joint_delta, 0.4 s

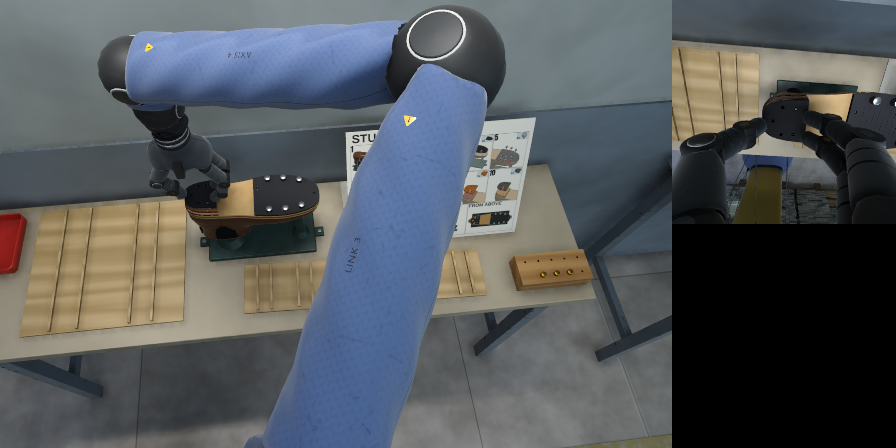R joints 111 29 -116 107 -70 11 -105, 747 -119 1029, 2 0 -100, 1 -100 0, 46, tips 0 -35 176, 15 34 178, -15 34 178. Torso joints 755. Base. Camera 197 -319 1898, 45 -7 -89, -12 -99 2

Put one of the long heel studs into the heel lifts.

R504501503501497504500503t500497500i500501500m500501500 B500500500
